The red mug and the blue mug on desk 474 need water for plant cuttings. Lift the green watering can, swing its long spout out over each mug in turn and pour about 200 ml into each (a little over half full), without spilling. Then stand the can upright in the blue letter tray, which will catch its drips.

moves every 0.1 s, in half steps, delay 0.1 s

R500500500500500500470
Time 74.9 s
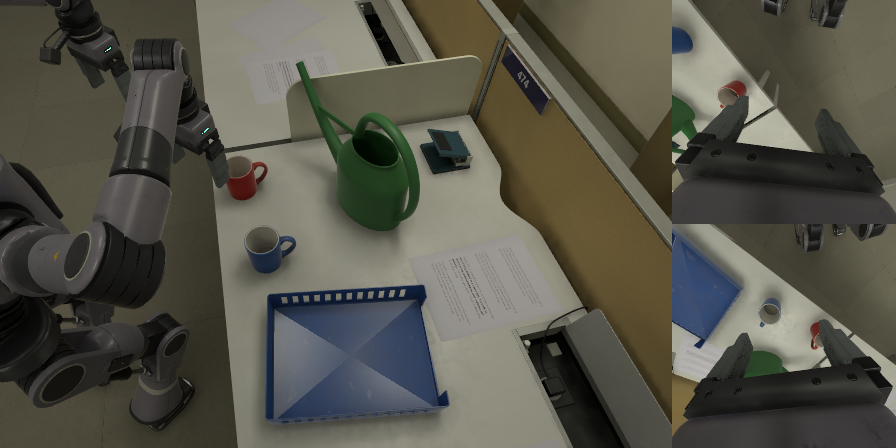C556 R440647378500600501416499554094e438606307 L384649434500600500415500553094e315607449

R503500503502502501500
R507502504506506502500
R515506507513512503500
R523506509519518506500
R529506512522522508500
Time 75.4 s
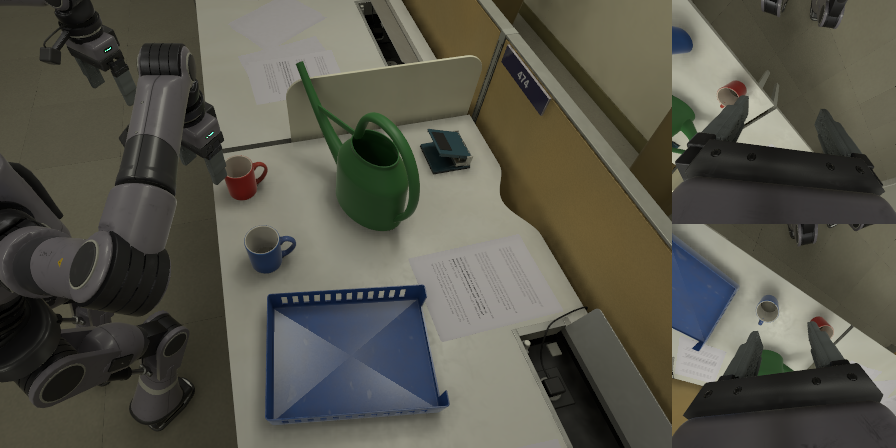C556 R442648379498600507419494559064e439608306 L384649434501600500415500553094e315607449

R532508514525524508500
R537508515525524508500
R538508514525524508500
R540508515526526506500
R540508515526526506500
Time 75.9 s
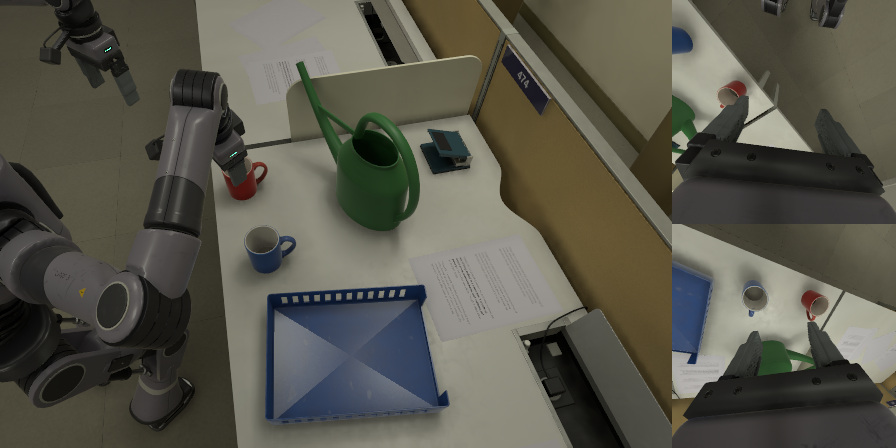C556 R451650383494595531436473572064e442621300 L384649434501600500415500553094e315607449

R541508514526526509500
R542508512526526509500
R544506513525526508500
R544506513525524508500
R544506513526524506500
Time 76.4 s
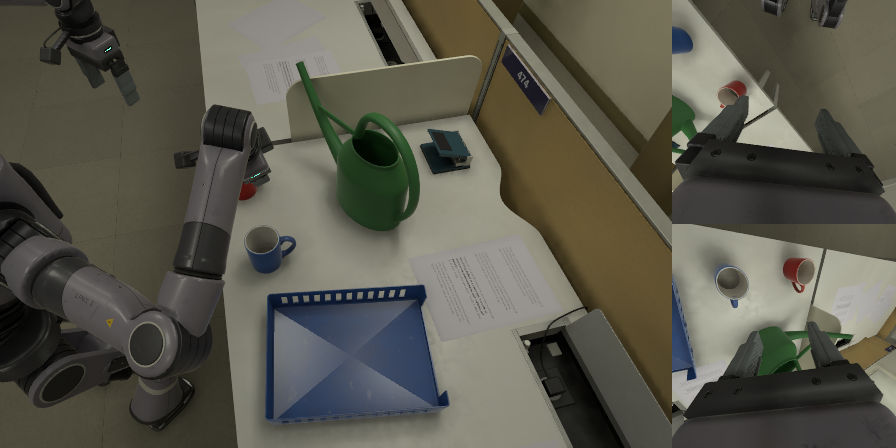C556 R463652387497584553457451576064e445638297 L384649434501600500415500553094e315607449

R544506513526526506500
R544506513525526508500
R544506513526526509500e495562503
R545506512528526508500
R545506512526526506500
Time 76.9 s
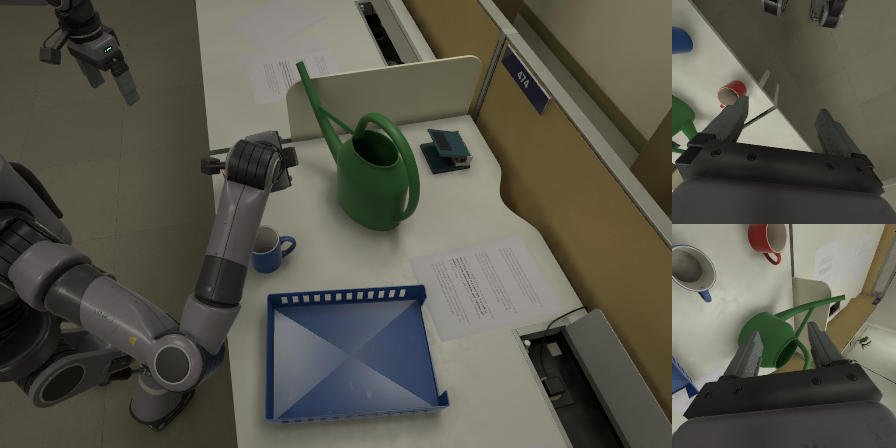C556 R475654390507569572480430569064e445657299 L384648434501600500415500553094e315607449

R544504513525524508500
R542504512525524508500
R542504509526526509500
R542504509528526508500
R541504511526526506500
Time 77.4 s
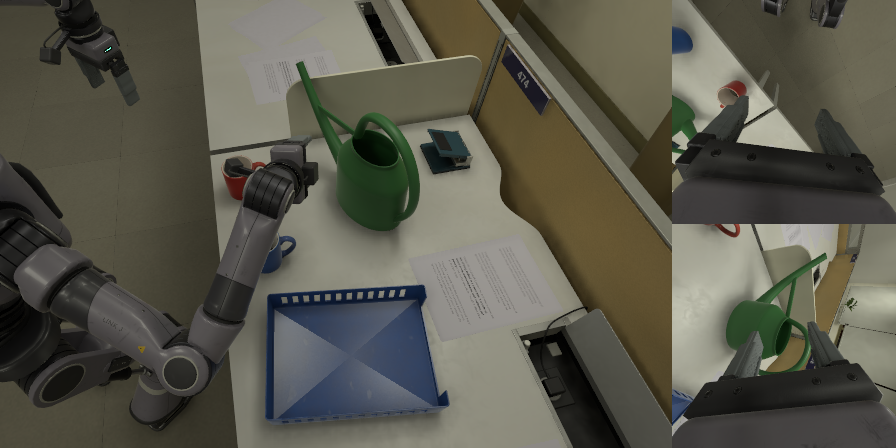C556 R487656393521551583501415552064e443670301 L384649434501600500415500553094e315607449

R539504510525526508500
R539504510526524509500
R539504510526524509500
R538502508526526509500
R536502507526526506500
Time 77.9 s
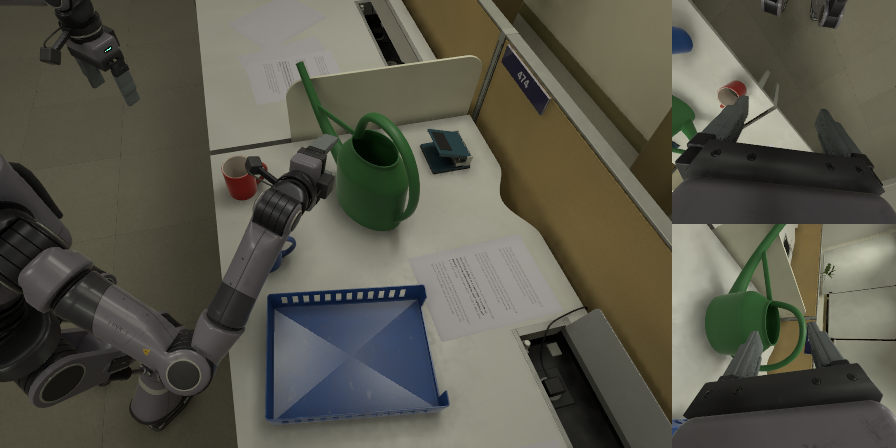C556 R498657395538533586518406528064e440680303 L384649434500600500415500553094e315607449

R536504507526526506500
R536504507526526509500
R536502507526526509500
R535502506526526509500
R535504506526526506500
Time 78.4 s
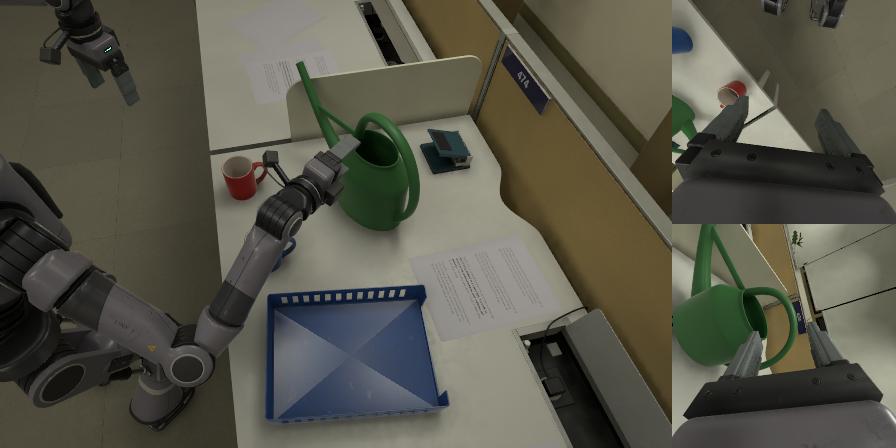C556 R507658397557516581529404499064e436689309 L384649434501600500415500553094e315607449

R535504506526526506500
R536504507526524509500
R536504507526524509500
R533506507523522507500
R529506509519520506500
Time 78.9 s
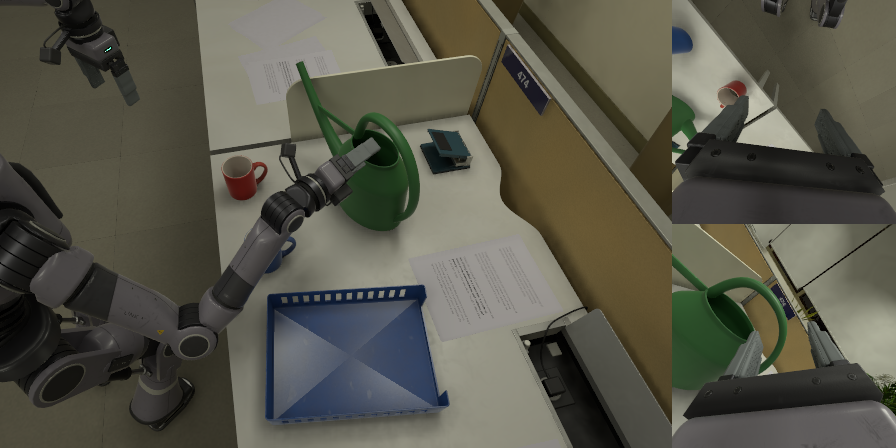C556 R517659399573503568532411469064e432699323 L384649434500600500415500553094e315607449

R526506509513514503500
R521506510509510502500
R513504506
R506502502
hold
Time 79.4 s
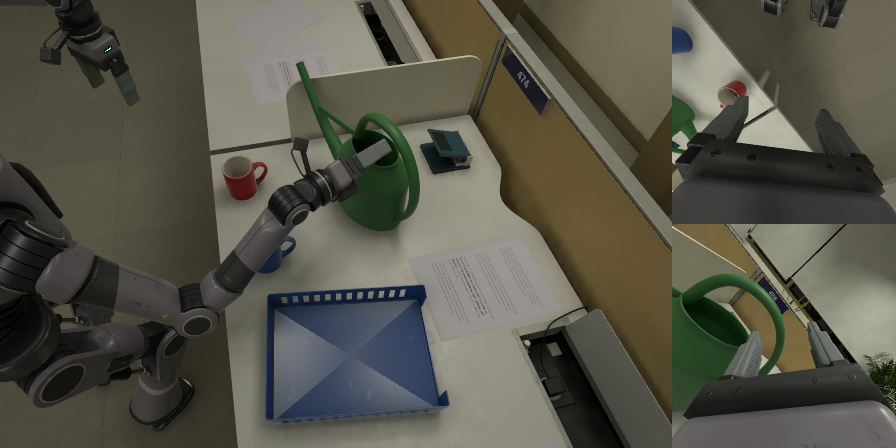C556 R522661402580500561531415458064e430702335 L384649434500600500415500553094e315607449

hold
R502500501
R510500506
R521502512
R534508521
R545512530
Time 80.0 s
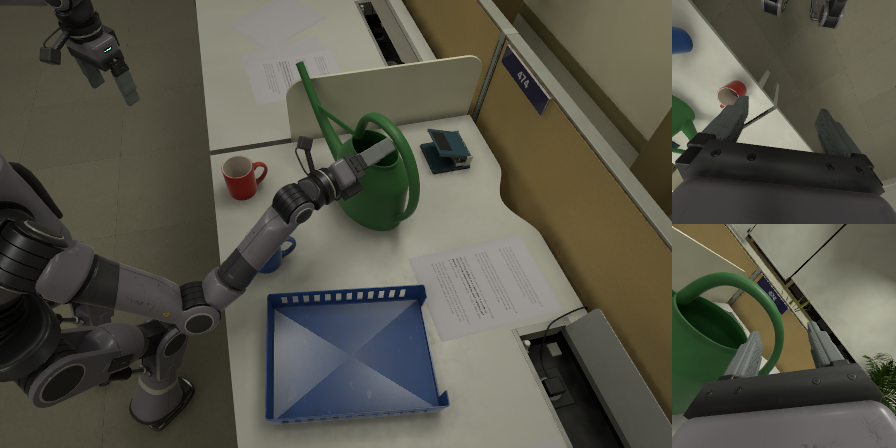C556 R524661403580500561531415459064e431701336 L384649434501600500415500553094e315607449

R552508534502502501500
R552504534
R544500529
R536500523
R525500516
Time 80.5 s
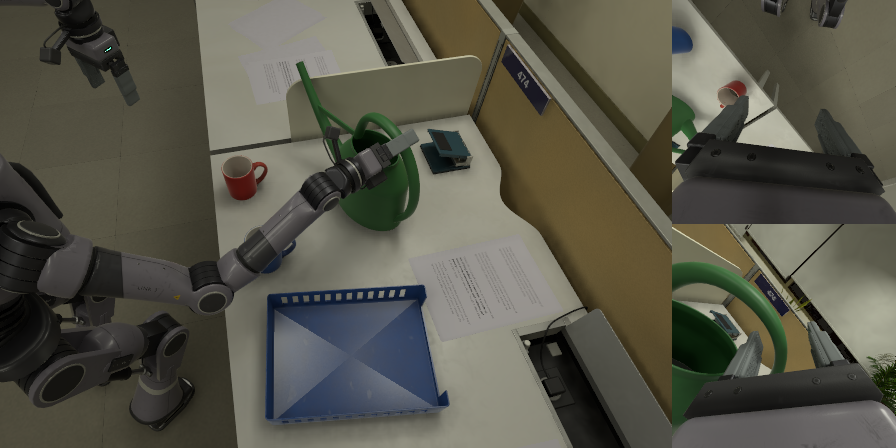C556 R537663412580500560531415458064e438692344 L384649434501600500415500553094e315607449

R517500511
R509500505
hold
hold
R500498500500500500460
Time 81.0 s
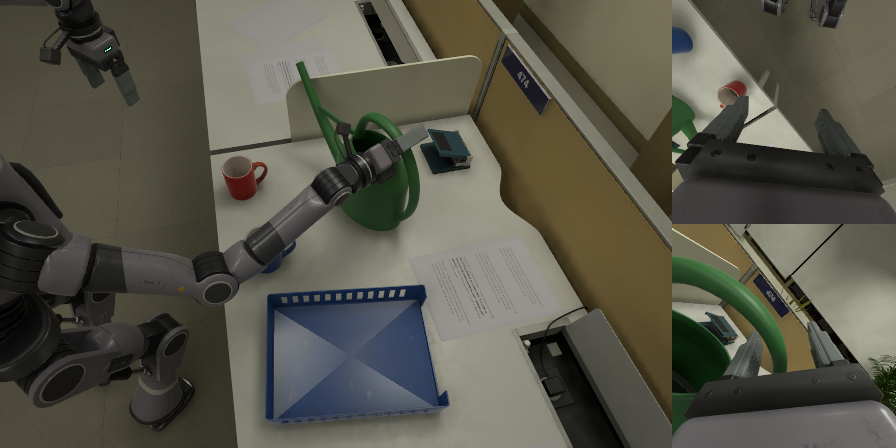C556 R541663415580500561531415458064e440688346 L384649434501600500415500553094e315607449

R500500500500500500460
R500500500500500500460
hold
R500500500500500500460
R500488497501502498475
hold
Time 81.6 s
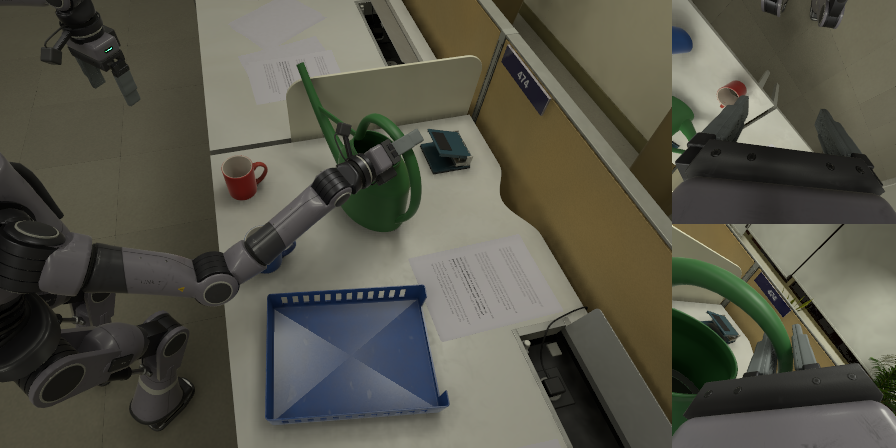C556 R541664416580500560532415459025e440689346 L384649434500600500415500553094e315607449

R498490499501500498500
hold
R500490497
hold
R498492499
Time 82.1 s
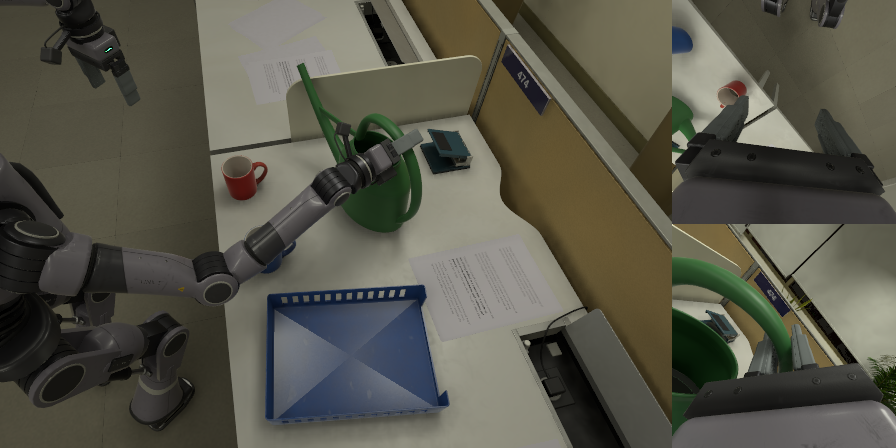C556 R541664415580500560531414459023e440689346 L385649434500600500415500553094e315607449

hold
R498492499
R498490496500500500500
R499484489498500499500
R500476482497500497500
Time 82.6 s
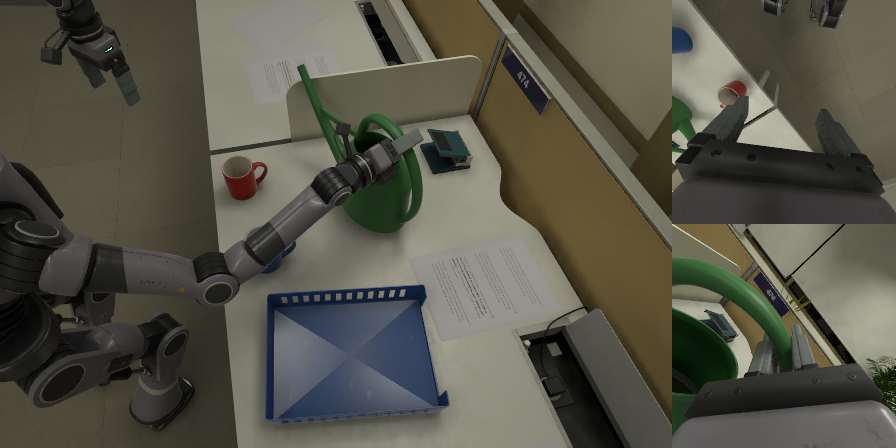C556 R541663415580500560530414460023e440689346 L385649434500600500415500553094e315607449

R501468474494500495500
R501454464491500492500
R500444460489500491500e516482472
R496430465486498488500
R492426472486498488500
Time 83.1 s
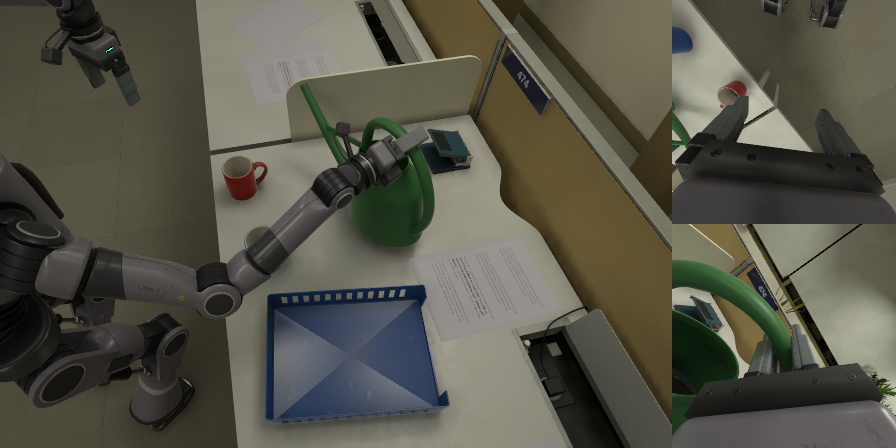C556 R542654407580501561523407471023e443685338 L385649434500600500415500553094e315607449

R481426479486496486500
R466438484485490487500
R455448485488486490500
R447458482494484492500
R439476479495480493500e492496438
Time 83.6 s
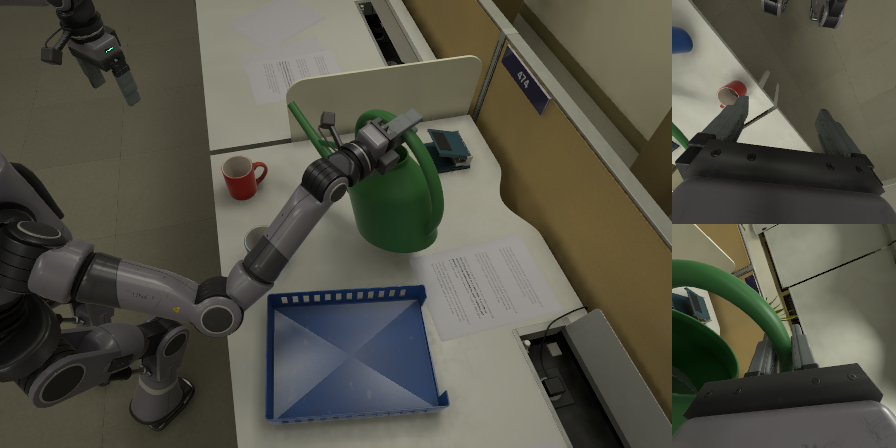C556 R535639401574500568513402487023e448678327 L385649434500600500415500553094e315607449

R432492479495478493500e485504435
R434498478495478493500e481506439
R443498481495482493500
R455496485495486493500
R466496487497490495500
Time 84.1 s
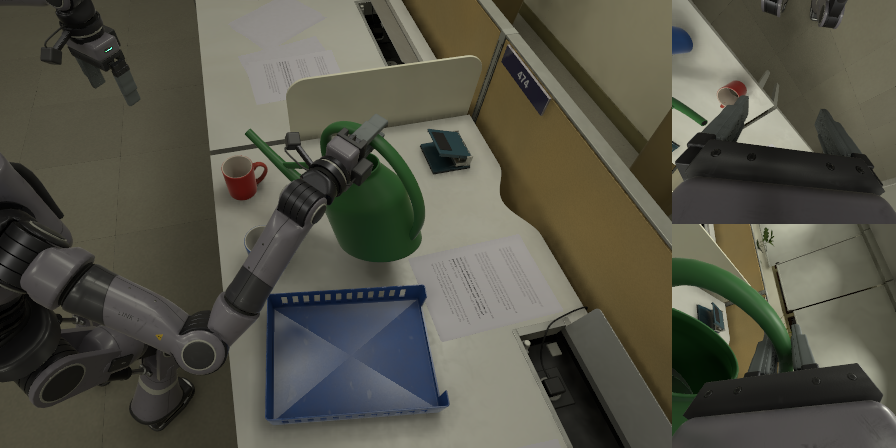C556 R519639396560500580509401494023e444678311 L385649434500600500415500553094e315607449

R478494489500492494500
R485494493
hold
R497494497500500500500
R498494499498500499500
